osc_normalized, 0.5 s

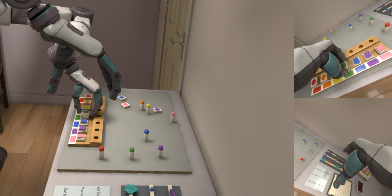R 616 -559 389, 0 0 -100, 100 0 0, 119, tips 21 -14 152, 30 130 154, 6 130 155. L 577 -63 60, -8 -9 -99, -100 1 8, 28, tips 21 -33 153, 34 -82 154, 9 -82 155. Base. Camera 691 -1272 722, 10 89 -44, 99 -7 8

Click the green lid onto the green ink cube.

[0.000, 0.000, 0.000, 0.000, 0.000, 0.000, -1.00, 0.000, 0.000, 0.000, 0.000, 0.000, 0.000, 0.000, 0.000, 0.000, -0.017, -0.016, -0.042, 0.153, -0.150, 0.000, 0.77, 0.000, 0.000, 0.000, 0.000, 0.000, 0.000, 0.000, 0.000, 0.000, 0.000, 0.000, 0.000]
